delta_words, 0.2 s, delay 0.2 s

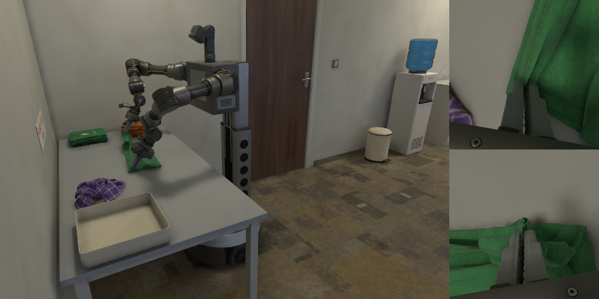R -627 544 1785, -44 85 -28, -53 0 85, 4. L -499 645 1469, -55 82 -15, 73 56 40, 4. Base. Camera 1454, -1 36 93, 100 2 0

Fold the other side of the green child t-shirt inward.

R left 62 down 2 near 30 tipaway 3 ccw 3 tipright 5 open 2 L left 1 open 2 B500500500
